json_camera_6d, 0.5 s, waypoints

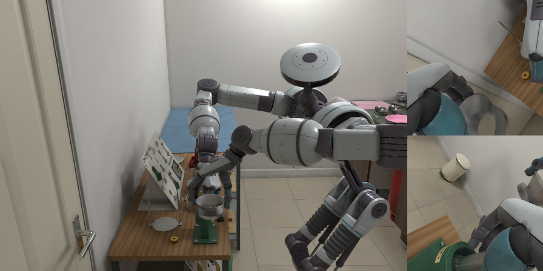R 6 284 1420, -28 93 22, 32 31 -90, 39, tips 21 29 153, 34 87 155, 9 88 155. L 27 229 1206, -5 100 3, 96 6 -28, 90, tips 22 -4 154, 30 -114 154, 6 -114 154. Base. Camera 1683, -3 -94 -33
{"right": {"position": [0.006, 0.284, 1.420], "rotation": [0.905, 0.185, 0.383, 0.317, 0.306, -0.898], "gripper": 0.039, "thumb": [0.021, 0.029, 0.153], "index": [0.034, 0.087, 0.155], "middle": [0.009, 0.088, 0.155]}, "left": {"position": [0.027, 0.229, 1.206], "rotation": [0.280, -0.016, 0.960, 0.958, 0.059, -0.279], "gripper": 0.090, "thumb": [0.022, -0.004, 0.154], "index": [0.030, -0.114, 0.154], "middle": [0.006, -0.114, 0.154]}, "base": [0.000, 0.000, 0.000]}

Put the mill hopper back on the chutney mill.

{"right": {"position": [0.005, 0.245, 1.407], "rotation": [0.910, 0.171, 0.378, 0.316, 0.304, -0.899], "gripper": 0.038, "thumb": [0.021, 0.029, 0.153], "index": [0.034, 0.088, 0.155], "middle": [0.009, 0.087, 0.155]}, "left": {"position": [0.026, 0.229, 1.206], "rotation": [0.280, -0.015, 0.960, 0.958, 0.060, -0.279], "gripper": 0.075, "thumb": [0.022, -0.018, 0.155], "index": [0.029, -0.104, 0.155], "middle": [0.006, -0.111, 0.154]}, "base": [0.000, 0.000, 0.000]}
